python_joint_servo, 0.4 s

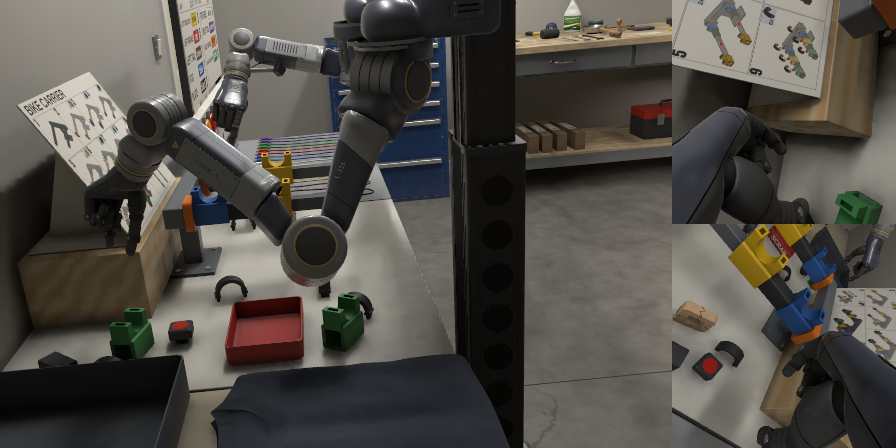R joints 88 77 -74 89 114 -92 -92, 403 -382 200, 26 0 -97, 0 100 0, 38, tips 15 10 125, 15 83 125, 7 44 74, -10 40 66, -21 39 60. L joints 44 48 -47 99 47 -89 -31, 540 220 173, 19 21 -96, -67 74 3, 33, tips 15 -14 124, 15 -80 125, 6 -44 74, -10 -40 67, -22 -39 59. Torso joints 575. Base. Camera 215 1304 560, -2 -94 -34, -100 5 -8
right.servo_j([1.529, 1.342, -1.292, 1.551, 1.983, -1.601, -1.600])
right.gripper.move(0.038)
right.move_thumb(0.015, 0.010, 0.125)
right.move_index(0.015, 0.083, 0.125)
right.move_middle(0.007, 0.044, 0.074)
right.move_ring(-0.010, 0.040, 0.066)
right.move_little(-0.021, 0.039, 0.060)
left.servo_j([0.761, 0.842, -0.816, 1.730, 0.812, -1.555, -0.534])
left.gripper.move(0.033)
left.move_thumb(0.015, -0.014, 0.124)
left.move_index(0.015, -0.080, 0.125)
left.move_middle(0.006, -0.044, 0.074)
left.move_ring(-0.010, -0.040, 0.067)
left.move_little(-0.022, -0.039, 0.059)
torso.move(0.575)
base.move(0.000, 0.000, 0.000)

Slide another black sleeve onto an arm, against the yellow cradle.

right.move_middle(0.007, 0.044, 0.073)
right.move_little(-0.022, 0.040, 0.060)
left.servo_j([0.755, 0.822, -0.848, 1.725, 0.584, -1.528, -0.286])
left.move_index(0.015, -0.081, 0.125)
left.move_little(-0.021, -0.039, 0.059)
